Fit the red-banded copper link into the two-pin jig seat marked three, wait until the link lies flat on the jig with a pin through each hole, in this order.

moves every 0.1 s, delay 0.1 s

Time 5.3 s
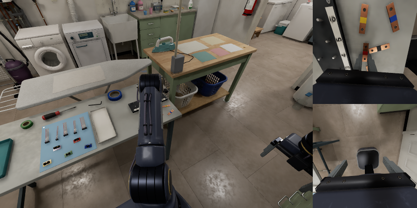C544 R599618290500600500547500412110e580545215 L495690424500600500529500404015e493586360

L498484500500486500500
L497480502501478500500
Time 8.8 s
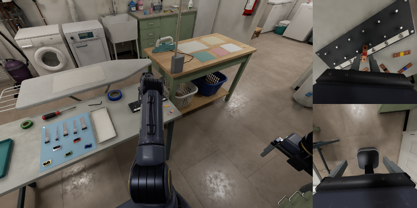C544 R599618290500600500547500412110e580545215 L485685434500600501599500490026e493593362

L500504499
hold
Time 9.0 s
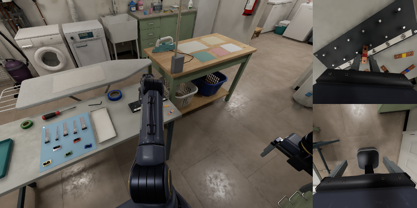C544 R599618290500600500547500412110e580545215 L485687434500600502599501490026e494594362

hold
L500499498500500499486
hold
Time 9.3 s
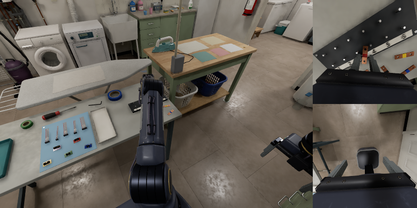C544 R599618290500600500547500412110e580545215 L485687434500600502599501490026e494594363

L500499498500500500500
hold
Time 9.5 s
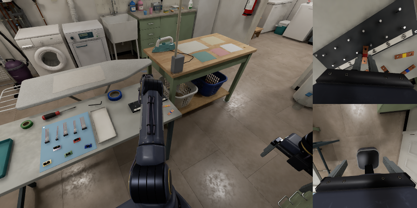C544 R599618290500600500547500412110e580545215 L485687434500600502599500490015e493594362

L500499499
hold
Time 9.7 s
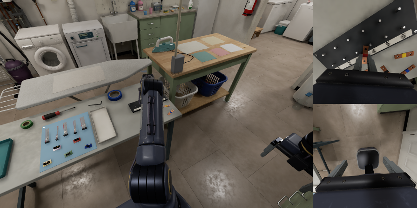C544 R599618290500600500547500412110e580545215 L485687434500600502599500490015e494594362

L499499499500500500497
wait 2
L499489499500498500500
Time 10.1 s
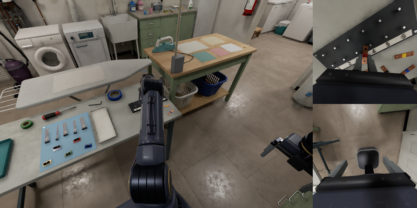C544 R599618290500600500547500412110e580545215 L485687434500600502599500490015e494594363

L498479501500494500500
L494478506501484500500
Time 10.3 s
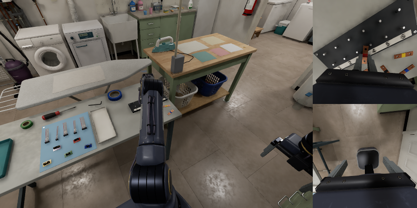C544 R599618290500600500547500412110e580545215 L485685434500600502600500492015e494593362

L489487510501474500500
L486496512500469500500
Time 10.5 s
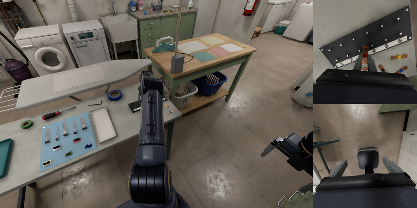C544 R599618290500600500547500412110e580545215 L483681436499600502600500505015e493592362

L486500513500470500500
L489504510500476500500
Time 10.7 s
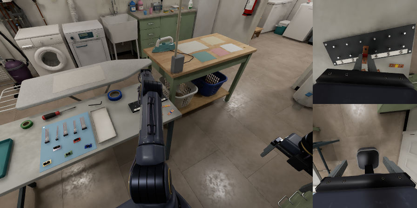C544 R599618290500600500547500412110e580545215 L481680439499600502596501527015e492596363

L492506506501483500500
L495505502501490500500
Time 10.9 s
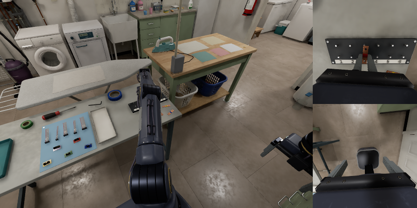C544 R599618290500600500547500412110e580545215 L478682441499600501591501542015e491602364

hold
hold
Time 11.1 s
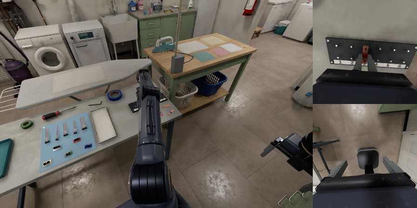C544 R599618290500600500547500412110e580545215 L478683441498600502588501547015e490605365

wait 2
L500498499
hold
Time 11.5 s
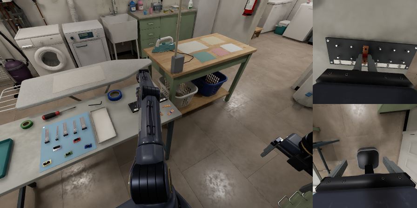C544 R599618290500600500547500412110e580545215 L478683441498600502588500547015e490605365

hold
hold
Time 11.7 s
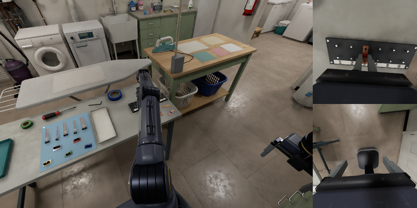C544 R599618290500600500547500412110e580545215 L478683442498600502588500547015e490605365

L500500499500500500493
L500501499499500500493
L500501499499500500493
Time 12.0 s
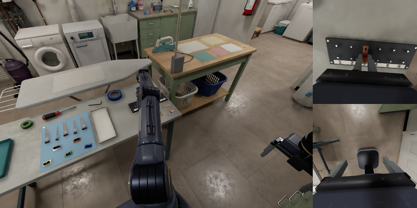C544 R599618290500600500547500412110e580545215 L478683442498600502588500547015e490605365

L500501499
L499501499
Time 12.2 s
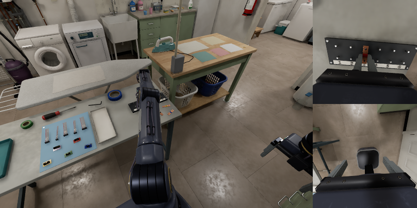C544 R599618290500600500547500412110e580545215 L478683442498600501588501547015e490608365

L499502498
L499502498
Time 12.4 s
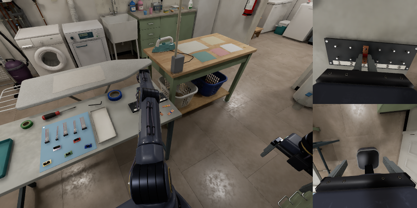C544 R599618290500600500547500412110e580545215 L478684442498600501588501547015e489608365

L500504498
L500507498
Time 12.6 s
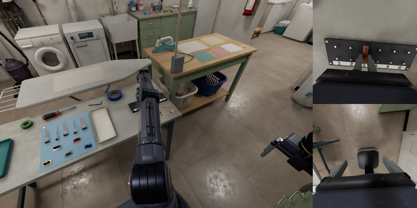C544 R599618290500600500547500412110e580545215 L478684442498600501588501547014e489609365

L500499498
hold
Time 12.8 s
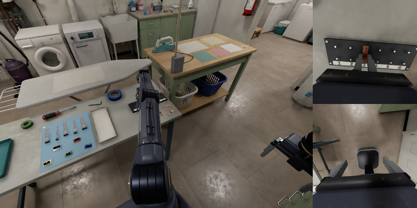C544 R599618290500600500547500412110e580545215 L478684442498600501588501547014e489609366

hold
hold
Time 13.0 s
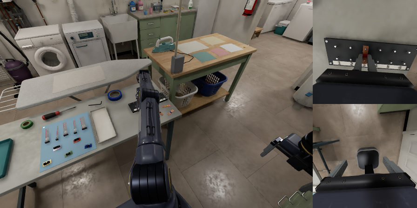C544 R599618290500600500547500412110e580545215 L478684442498600501588501547014e489609365

hold
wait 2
L499499498501499501500
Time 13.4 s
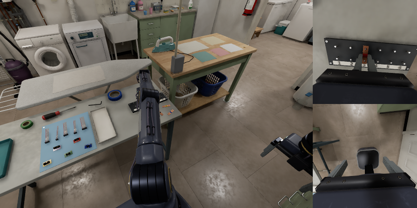C544 R599618290500600500547500412110e580545215 L478684442498600501588501547014e489608365

hold
L499499498501500501500
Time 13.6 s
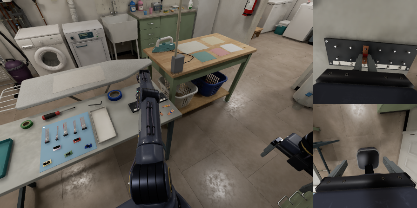C544 R599618290500600500547500412110e580545215 L478684442498600501588501547014e490608365

L500500499
L500500499
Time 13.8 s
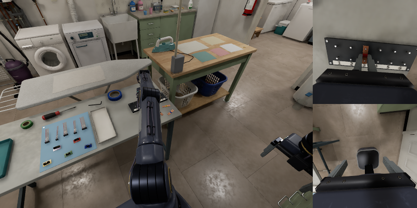C544 R599618290500600500547500412110e580545215 L478684442497600502588502548014e490607365

L500502499
L500503499
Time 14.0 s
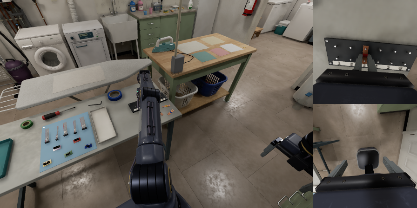C544 R599618290500600500547500412110e580545215 L478685442497600502588502548014e490607365

L499504499
L499505499
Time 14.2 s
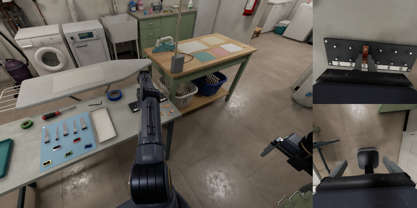C544 R599618290500600500547500412110e580545215 L478685442497600502588502548014e490608365

L499506499
L499505499
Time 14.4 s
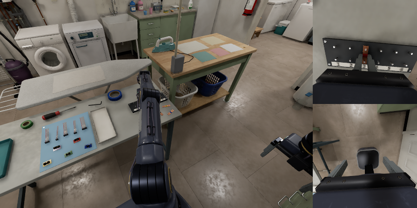C544 R599618290500600500547500412110e580545215 L478686442497600502588502547014e490608365

L500499499
hold
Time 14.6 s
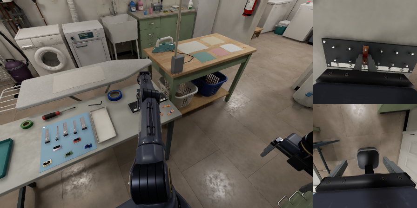C544 R599618290500600500547500412110e580545215 L478687442497600502588501547014e490609366

hold
hold
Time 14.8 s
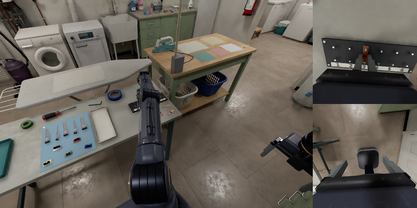C544 R599618290500600500547500412110e580545215 L478687442497600502588502547014e490609365

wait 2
L499499499500500500514
hold
